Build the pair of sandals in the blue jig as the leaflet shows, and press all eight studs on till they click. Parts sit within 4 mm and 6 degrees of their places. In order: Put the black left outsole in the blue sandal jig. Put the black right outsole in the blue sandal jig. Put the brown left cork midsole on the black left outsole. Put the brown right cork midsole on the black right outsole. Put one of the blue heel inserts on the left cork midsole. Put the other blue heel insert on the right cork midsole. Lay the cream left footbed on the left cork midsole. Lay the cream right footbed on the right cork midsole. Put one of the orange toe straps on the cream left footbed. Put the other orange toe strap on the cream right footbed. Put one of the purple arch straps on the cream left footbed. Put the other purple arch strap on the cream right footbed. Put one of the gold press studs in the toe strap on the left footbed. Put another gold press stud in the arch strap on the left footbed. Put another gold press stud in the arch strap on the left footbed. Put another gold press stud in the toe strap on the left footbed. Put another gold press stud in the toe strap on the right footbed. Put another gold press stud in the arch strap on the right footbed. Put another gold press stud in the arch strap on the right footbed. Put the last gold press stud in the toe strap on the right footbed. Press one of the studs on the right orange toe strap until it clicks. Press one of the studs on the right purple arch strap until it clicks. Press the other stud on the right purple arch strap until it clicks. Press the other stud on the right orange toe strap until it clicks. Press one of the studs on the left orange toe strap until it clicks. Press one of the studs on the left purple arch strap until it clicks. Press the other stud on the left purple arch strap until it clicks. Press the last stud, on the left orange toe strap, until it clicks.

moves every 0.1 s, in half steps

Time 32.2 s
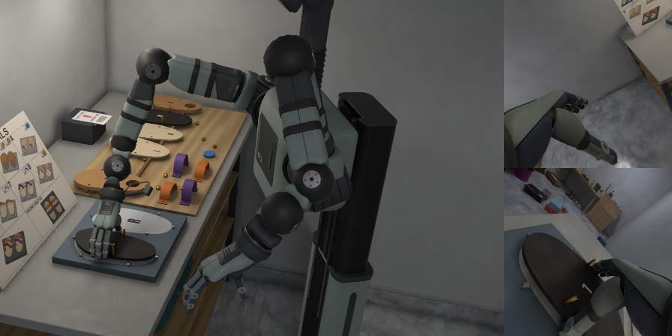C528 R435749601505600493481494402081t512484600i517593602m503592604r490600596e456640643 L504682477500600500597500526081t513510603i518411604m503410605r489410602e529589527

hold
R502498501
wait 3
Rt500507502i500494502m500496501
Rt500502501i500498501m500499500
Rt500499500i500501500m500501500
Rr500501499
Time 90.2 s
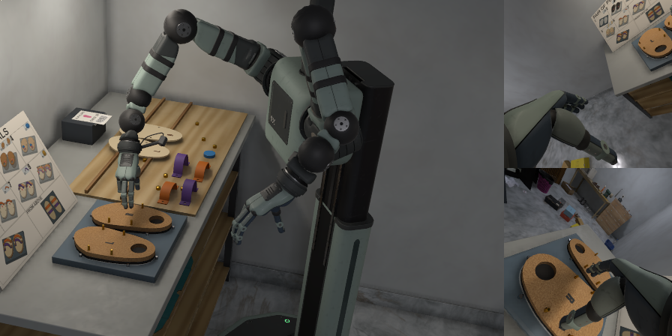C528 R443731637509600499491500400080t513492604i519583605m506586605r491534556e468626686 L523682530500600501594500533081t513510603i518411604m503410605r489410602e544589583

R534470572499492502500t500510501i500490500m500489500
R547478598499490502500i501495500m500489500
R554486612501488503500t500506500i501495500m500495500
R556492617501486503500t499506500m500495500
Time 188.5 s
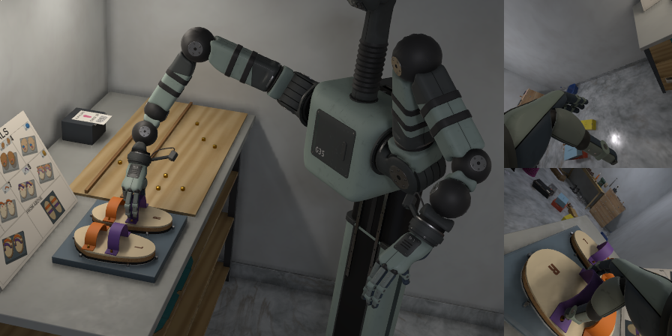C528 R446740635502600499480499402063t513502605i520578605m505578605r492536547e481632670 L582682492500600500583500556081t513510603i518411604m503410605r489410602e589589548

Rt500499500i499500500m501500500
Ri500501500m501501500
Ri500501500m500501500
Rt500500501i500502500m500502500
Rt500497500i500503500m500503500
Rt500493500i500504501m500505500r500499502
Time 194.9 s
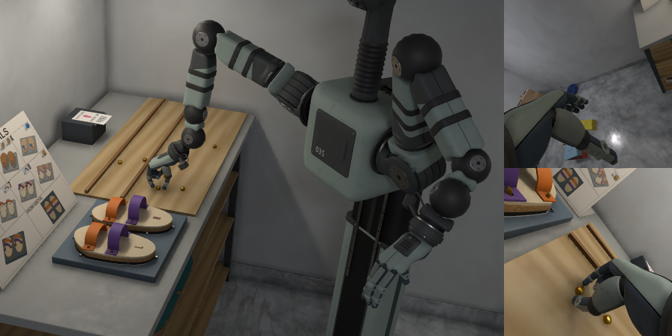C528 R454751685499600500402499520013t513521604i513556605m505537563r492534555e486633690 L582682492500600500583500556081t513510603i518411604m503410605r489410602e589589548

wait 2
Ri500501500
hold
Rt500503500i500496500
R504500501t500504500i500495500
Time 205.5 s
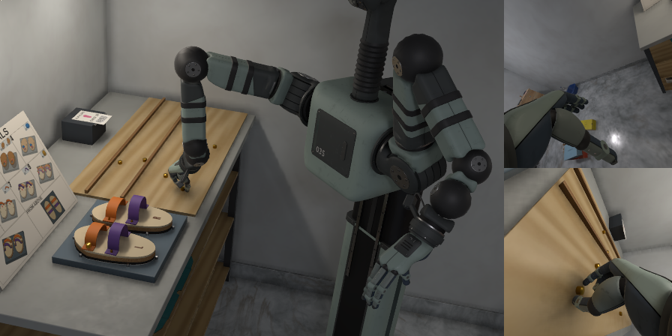C528 R473751686522594526424499565013t512522604i512557605m505536562r492534555e478639651 L582682492500600501583500556081t513510603i518411604m503410605r489410602e589589547

Rt500504500i500494500
Rt500504500i501493499
R504500501i501492499
Rt500504500i501492499
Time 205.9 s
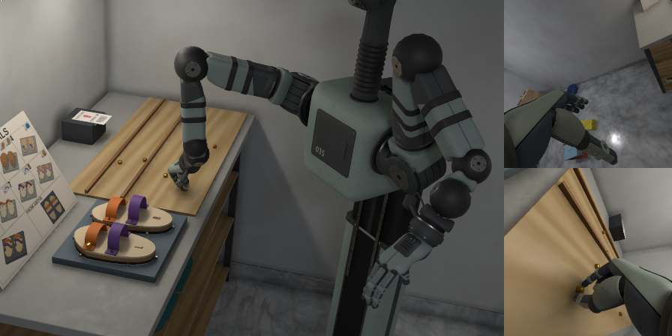C528 R472751686521594526424499565006t512526604i513554606m505536562r492534555e478639651 L582682492500600500583500556081t513510603i518411604m503410605r489410602e589589548

Rt500504500i501494500
Rt500501500i500496499
Rt501505498i501492497m500500499r500500499
Rt501509497i502489496m500500497r500500497
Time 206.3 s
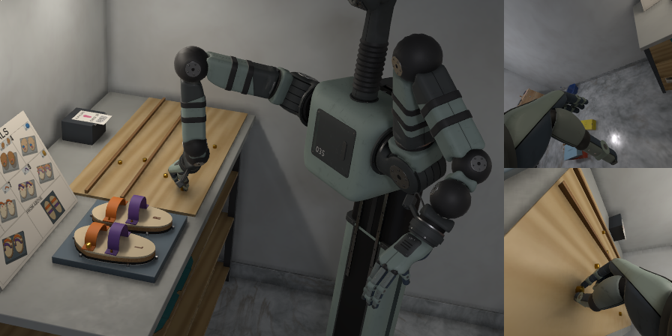C528 R473751686522594526424499565004t512527605i513551606m505536562r492534555e478639651 L582682492500600500583500556081t513510603i518411604m503410605r489410602e589589548

R502500501
R500496500t501511497i502490497m500500497
R499476494m500500497r500500498
R496452482500498500500t501508498i501493498r500500498
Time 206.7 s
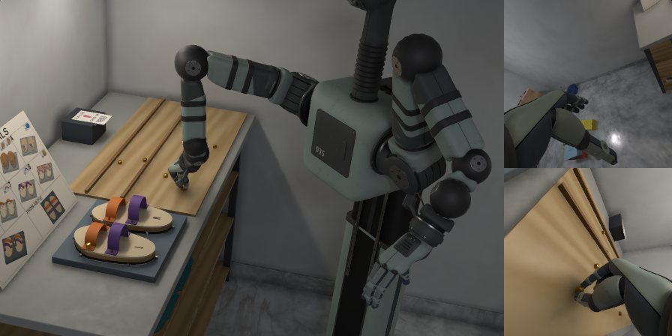C528 R472749686522594526424500565002t512528604i514550606m505536559r492534552e479637651 L582682492500600500583500556081t513510603i518411604m503410605r489410602e589589548

R484438454500492500500t501504499i500495499m500500497r500500498
R476436425500488500500r500501498e529438471
R468440405500486500500
R463446396500484500500r500501500
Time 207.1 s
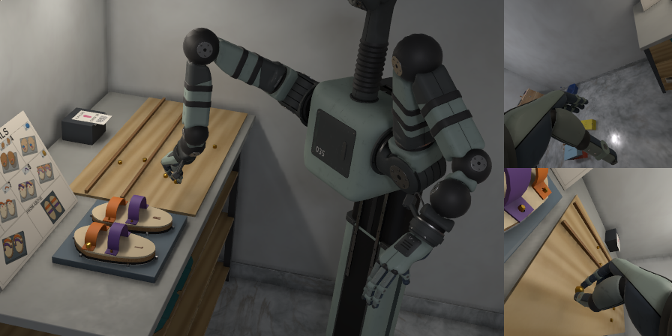C528 R467736671520594527419500559003t513528604i513550606m506537556r492535550e484625646 L582682492500600500583500556081t513510603i518411604m503410605r489410602e589589548

R460452392500482500500
R462456390500482500500
R463462388500484500500i501495498m500500501
R461466387500484500500
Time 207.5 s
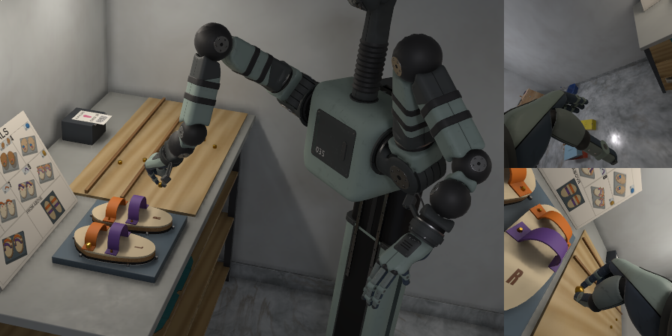C528 R458727647516594529412500548003t513527604i513550606m506537556r492535550e492618634 L582682492500600500583500556081t513510603i518411604m503410605r489410602e589589548

R460472386500482500500
R460476386500480500500
R458482385500482500500
R458488385500482500500
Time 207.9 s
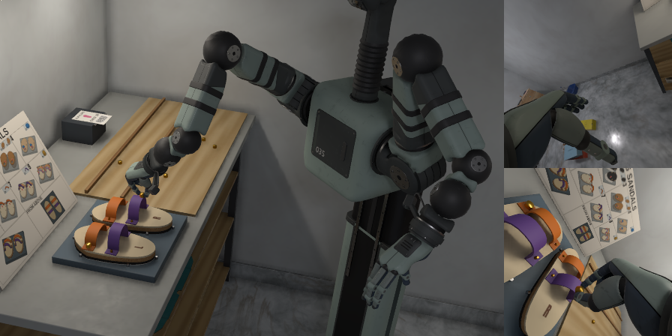C528 R450722625513594532407500537003t513527605i513550606m506537557r492535550e498620622 L582682492500600500583500556081t513510603i518411604m503410605r489410602e589589548

R460498386499482502500
R461510387499482502500
R463532396500482500500t500506498
R466550408498484499500
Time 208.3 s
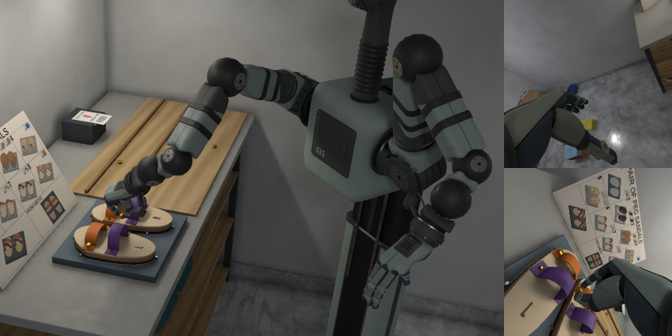C528 R440725598508594534403500523003t513527604i513550606m506537557r492535550e501633609 L583682492500600500583500556081t513510603i518411604m503410605r489410602e589589548

R478560439497490500500t500507498i501494498
R490558470t501507498i501492498m500501499r500500499
R496536492499498502500t501508498i501491497m500501498
Rt501505499i501494499
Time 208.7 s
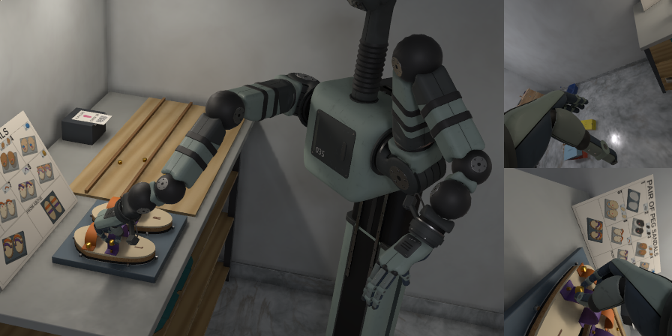C528 R437736588507594534402501519003t513528604i513550606m506537556r492535550e502648604 L582682492500600501583500556081t513510603i518411604m503410605r489410602e589589548

Ri501495499m500499500
Rm500499501r500500501
R500502503
R499508504m500500501
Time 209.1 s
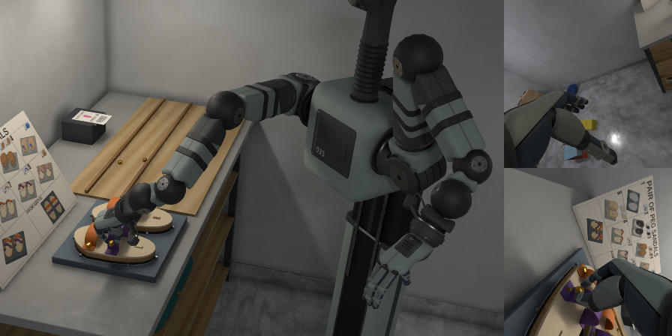C528 R437736588506594533402500518003t513528604i513550606m506537556r492535550e502648604 L583682492500600501583500556081t513510603i518411604m503410605r489410602e589589548

R499514504
R499514504499502502500
R500512503
R502512504
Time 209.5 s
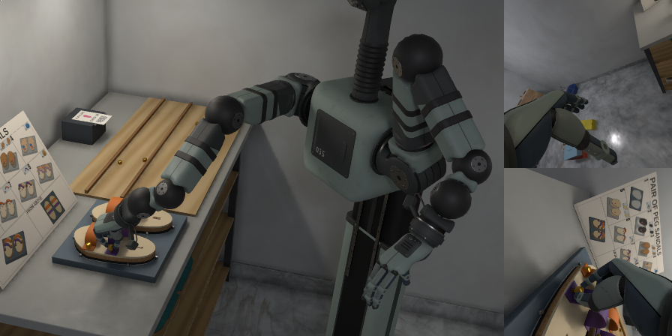C528 R437739588506594533402500519003t513528604i513550606m506537557r492535550e501651603 L582682492500600501583500556081t513510603i518411604m503410605r489410602e589589548

R500510503
hold
hold
hold
Rt500503499i500498499
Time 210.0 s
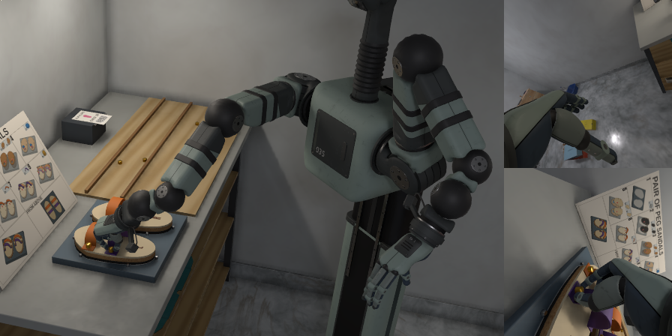C528 R437741588506594533402500519004t513527605i513550606m506537557r492535550e501653603 L583682492500600501583500556081t513510603i518411604m503410605r489410602e589589548

Rt500501500i500500501
Rt500499500i500501500
hold
Rt500499500i500501499
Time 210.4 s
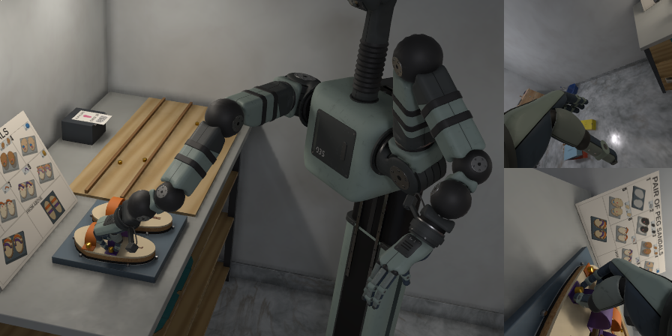C528 R437741588506594533402500519005t513526605i513551607m506537557r492535550e501653603 L582682492500600501583500556081t513510603i518411604m503410605r489410602e589589548

R502500504t500499500i500502500
Rt500495500i499505500
Rt500494500i499507500m500500502r500499503
Rt500495500m500500504r500499504
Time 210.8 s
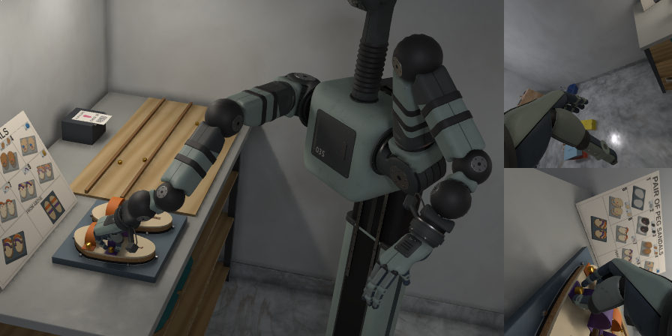C528 R437741588506594533402500519011t512522605i513555606m506537557r492535551e501653603 L582682492500600501583500556081t513510603i518411604m503410605r489410602e589589548

Rt500499500m500500504r500499504
Ri500501500m500499503
Rm500500502r500500502
R500488503
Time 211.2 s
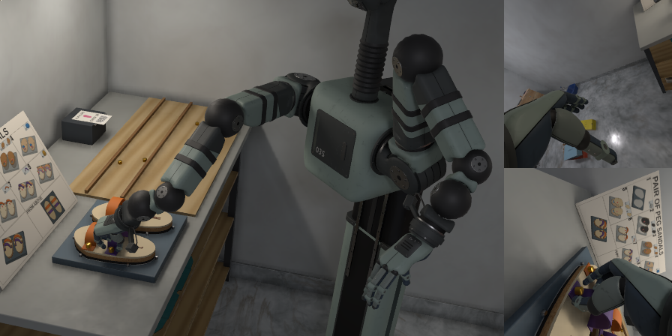C528 R437741588506594533402500519014t512521605i513558606m506536561r492534555e501653603 L582682492500600501583500556081t513510603i518411604m503410605r489410602e589589548

R502470504
R502448504
R502432504
R502430504
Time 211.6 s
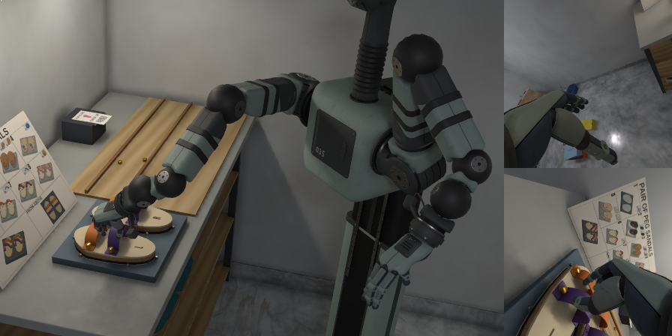C528 R437729589506594533402499519014t512521605i513558606m506537562r492534555e502644604 L582682492500600501583500556081t513510603i518411604m503410605r489410602e589589548

R500438503
R500458503
R500480503
hold
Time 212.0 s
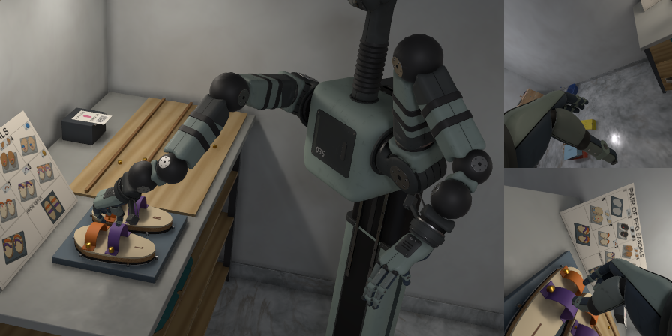C528 R437722588506594533402500519014t512521605i513558606m506537562r492534555e503637605 L583682492500600501583500556081t513510603i518411604m503410605r489410602e589589548

hold
hold
B497497500
B489490501
R502498507 B479480501
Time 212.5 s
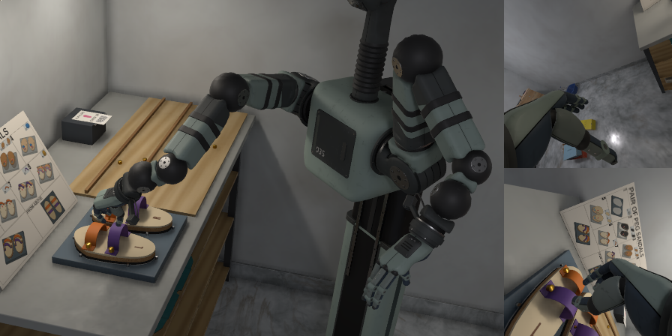C528 R437722589506594533402500519014t512521605i513558606m506537562r492534555e504637608 L583682492500600501583499556081t513510603i518411604m503410605r489410602e590589550

B469470501
B462463501
B459460502
B461461502
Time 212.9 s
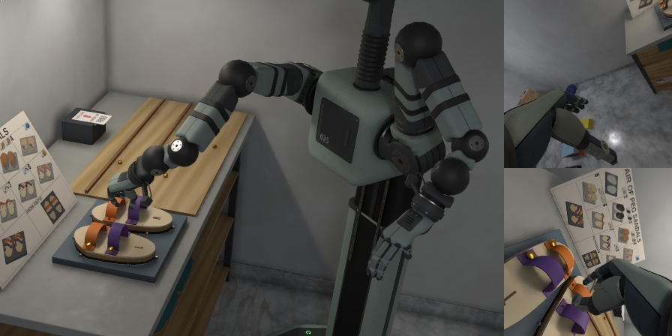C528 R441722608506594533402500519014t512521605i513558606m506537562r492534555e508636628 L588682512500600500583500556081t513510603i518411604m503410605r489410602e595589572

B466466502
B474475501
B484485501
hold
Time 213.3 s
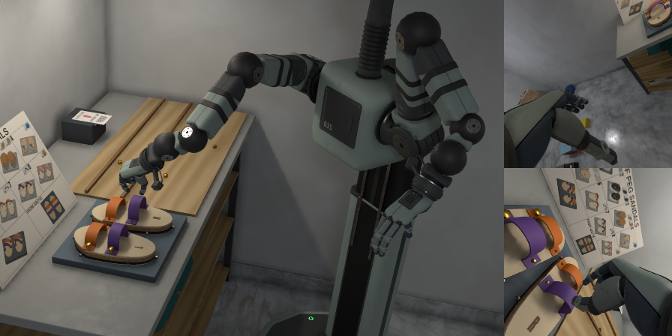C528 R446722627506594533402500518014t512521605i513558606m506537562r492534555e512638643 L592681532500600500583500556081t513510603i518411604m503410605r489410602e598589586

hold
hold
hold
hold
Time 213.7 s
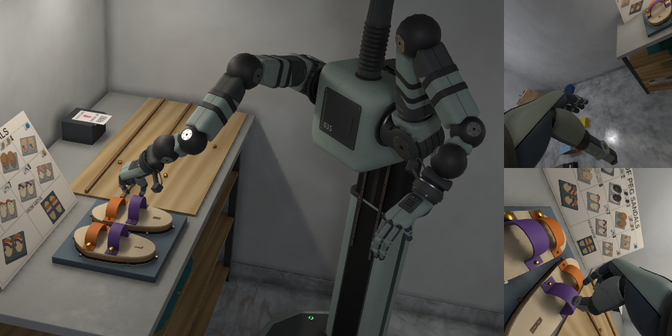C528 R445723625506594533402500518014t512521605i513558606m506537562r492534555e512637643 L592682530500600501583499556081t513510603i518411604m503410605r489410602e598589587

R503496510500500500500
hold
hold
hold
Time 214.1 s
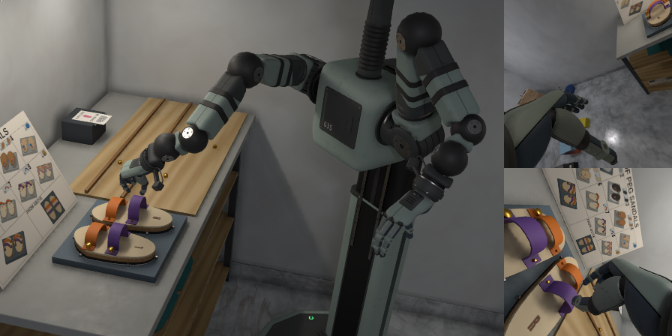C528 R446722626506594533402500518014t512521605i513558606m506537562r492534555e512637643 L592682531500600500583500556081t513510603i518411604m503410605r489410602e599589587

hold
R505482526497500500500
R509468554494500501500
R512476591489500502500
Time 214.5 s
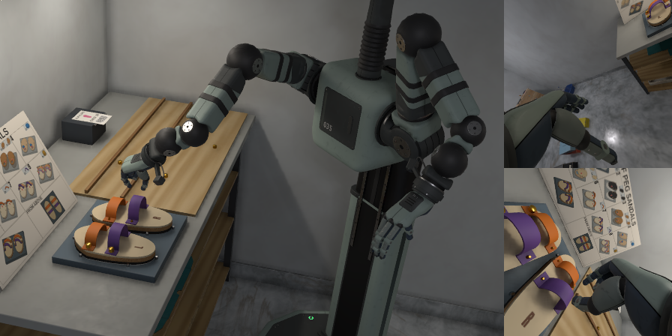C528 R446719631506595532402500518014t512521605i513558606m506537562r492534555e511630647 L592682530500600501583499556081t513510603i518411604m503410605r489410602e599589587

R518496619486500502500
R522512634483500502500
R522522637483500502500
R524530635483502502500
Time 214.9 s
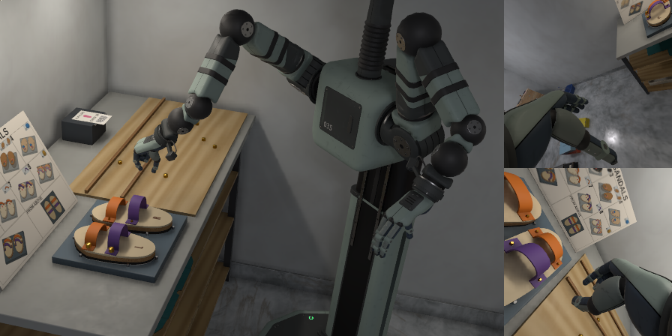C528 R450720654504597522402499518014t512521605i513558606m506537562r492534555e504616668 L592682531500600501583500556081t513510603i518411604m503410605r489410602e599589587

R523536632483502502500
R524542631483500502500
R523546630485500504500
R521554626486500502500
